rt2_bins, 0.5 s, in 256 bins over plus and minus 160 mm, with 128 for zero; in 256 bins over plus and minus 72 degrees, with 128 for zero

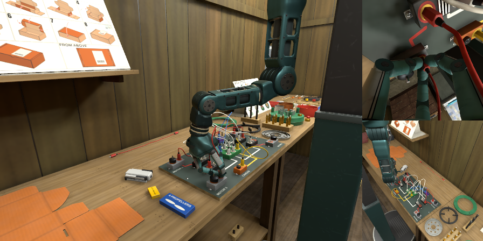R 162 190 47, -37 -30 -88, -68 -56 48, 5, tips 0 -9 147, 11 6 150, -9 5 150. Base. Camera -173 690 396, 69 -68 -27, -71 -71 -3

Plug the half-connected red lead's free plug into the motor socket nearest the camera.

0 128 127 129 128 128 128 204 128 97 145 164 149 156 92 149 156 128 128 128
